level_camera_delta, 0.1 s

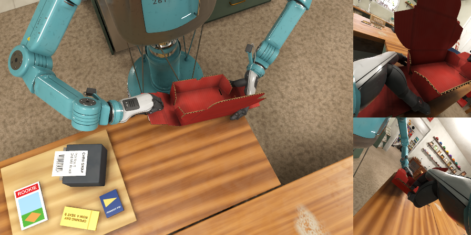R -77 802 337, 34 93 12, 88 -36 31, 0, tips 16 47 117, 16 73 126, 6 42 73. L 164 908 422, -88 37 -29, -30 3 95, 96, tips 14 26 115, 19 -120 115, 3 -114 122. Base. Camera 930, -1 93 37, 100 1 0

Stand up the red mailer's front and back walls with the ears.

R462526487501500500501t501492503i500500500m500500500 L500500500500500500500t500500500i500501501m500498499 B500500500
